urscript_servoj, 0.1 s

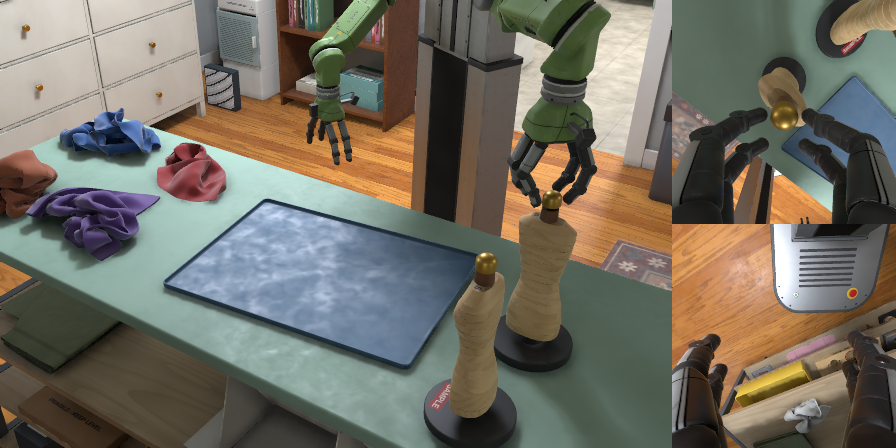R joints -8 -65 63 56 163 63 81, 179 -182 724, 0 0 -100, 0 100 0, 126, tips 18 -74 147, 18 74 147, -18 74 147, -18 -74 147. L joints 66 37 43 20 44 -124 138, 317 729 1065, 0 0 -100, 94 -34 0, 34, tips 19 25 146, 18 -25 146, -18 -25 146, -18 25 147. Torso joints 840. Base. Camera 1092 1442 1627, -42 -74 -52, -86 50 -1
servoj([-0.1384, -1.1373, 1.0952, 0.9734, 2.8480, 1.0910, 1.4135]) # right
rq_move(0) # right
set_thumb([0.018, -0.074, 0.147]) # right
set_index([0.018, 0.074, 0.147]) # right
set_middle([-0.018, 0.074, 0.147]) # right
set_ring([-0.018, -0.074, 0.147]) # right
servoj([1.1516, 0.6457, 0.7585, 0.3434, 0.7620, -2.1719, 2.4082]) # left
rq_move(185) # left
set_thumb([0.019, 0.025, 0.146]) # left
set_index([0.018, -0.025, 0.146]) # left
set_middle([-0.018, -0.025, 0.146]) # left
set_ring([-0.018, 0.025, 0.147]) # left
set_torso([0.840])
set_base([0.000, 0.000, 0.0000])

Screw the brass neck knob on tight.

servoj([-0.1401, -1.1392, 1.0970, 0.9733, 2.8479, 1.0905, 1.4159]) # right
servoj([1.1441, 0.6546, 0.7807, 0.2942, 0.7445, -2.1433, 2.6630]) # left
set_thumb([0.019, 0.026, 0.146]) # left
set_index([0.018, -0.026, 0.146]) # left
set_middle([-0.018, -0.024, 0.146]) # left
